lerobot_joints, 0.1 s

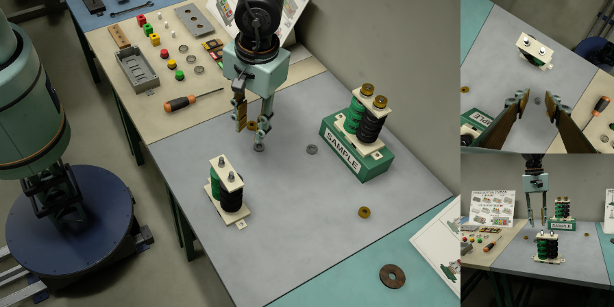R joints 41 41 117 -2 23 -62, 534 -452 164, -1 -1 -100, -39 92 0, 46. Torso joints 227. Camera 159 -1014 970, 29 52 -81, 87 -49 0
{"j1.pos": 41.4, "j2.pos": 40.6, "j3.pos": 116.8, "j4.pos": -2.4, "j5.pos": 23.0, "j6.pos": -62.1, "grip.pos": 26, "t1.pos": 226.6}

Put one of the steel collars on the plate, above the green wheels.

{"j1.pos": 38.8, "j2.pos": 44.3, "j3.pos": 116.0, "j4.pos": 0.5, "j5.pos": 19.8, "j6.pos": -70.8, "grip.pos": 26, "t1.pos": 226.6}
